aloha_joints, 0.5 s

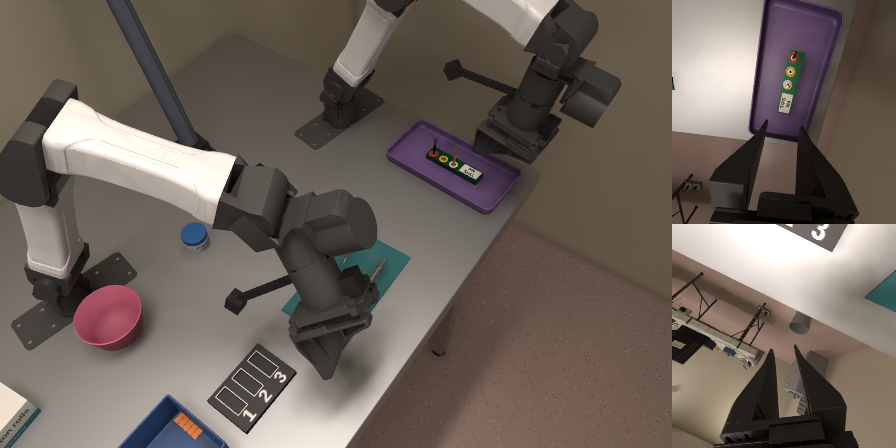R joints 35 20 90 37 116 -14, 473 -110 916, 65 -8 -75, -48 73 -49, 26. L joints -10 25 80 83 89 -4, 361 355 904, -14 -4 -99, -11 99 -2, 40. Camera 710 -277 1604, -46 38 -80, 69 73 -4
[-0.177, 0.436, 1.394, 1.452, 1.559, -0.065, 0.54, 0.619, 0.352, 1.565, 0.650, 2.028, -0.237, 0.35]

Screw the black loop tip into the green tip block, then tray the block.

done
